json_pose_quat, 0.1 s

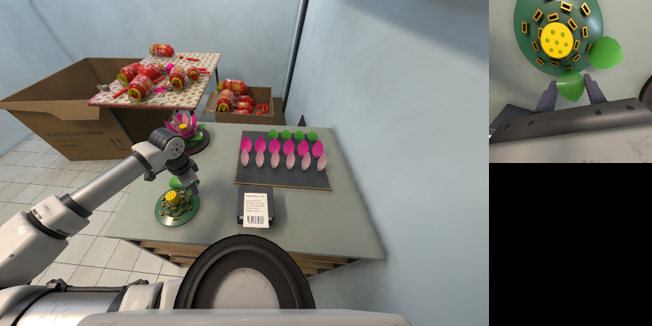R 561 193 62, 6 0 -100, 76 65 4, 50. Base. Head 0 50. Camera 247 0 568, 64 0 -77, 0 -100 0
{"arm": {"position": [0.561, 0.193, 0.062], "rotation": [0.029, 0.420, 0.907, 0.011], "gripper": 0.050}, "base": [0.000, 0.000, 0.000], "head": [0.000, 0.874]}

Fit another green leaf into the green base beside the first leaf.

{"arm": {"position": [0.561, 0.194, 0.061], "rotation": [0.031, 0.420, 0.907, 0.016], "gripper": 0.044}}
